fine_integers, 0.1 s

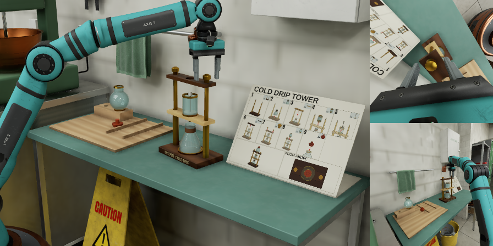R 760 -406 1100, 0 0 -100, -95 30 0, 62. Camera -262 -1679 1466, 56 77 -31, 81 -59 0
76038,-40639,109985,18528,-25353,28,6228

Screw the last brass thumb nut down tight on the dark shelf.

75989,-40633,110024,25220,-18723,11,2228
